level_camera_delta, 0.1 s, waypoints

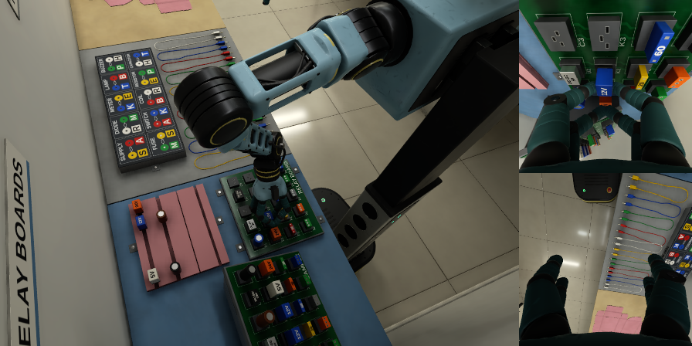R 112 501 894, 0 100 0, -83 0 -55, 112, tips 19 -66 131, 19 66 131, -19 66 131, -19 -66 131. L 112 816 355, 16 86 -48, 94 1 34, 14, tips 18 14 130, 19 -17 131, -19 -5 127, -19 5 127. Base. Camera 1684, 8 85 52, 100 -10 0

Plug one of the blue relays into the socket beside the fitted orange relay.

R500500499 L496483500500500500507t500505500i500495500m500495500r500505500 B500500500
